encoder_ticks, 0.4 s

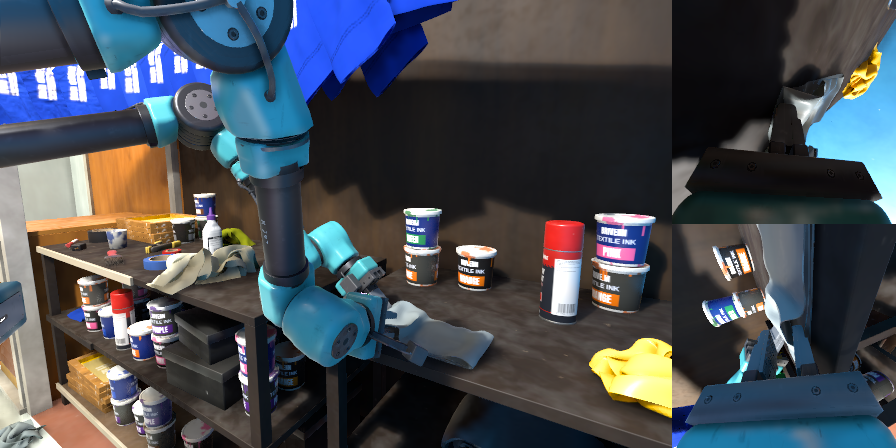R joints -9 70 102 -16 -53 -107, 738 -9 733, 79 51 -34, -28 -19 -94, 23. L joints 5 68 87 -93 -23 -59, 795 90 717, 39 -63 -67, 37 -56 74, 0. Camera 437 -517 999, 38 91 -14, 92 -39 -2
1941,2843,3208,1862,1450,828,23,2102,2824,3044,992,1786,1379,0

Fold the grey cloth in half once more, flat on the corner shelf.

1940,2843,3207,1863,1453,829,79,2103,2827,3041,988,1787,1382,0
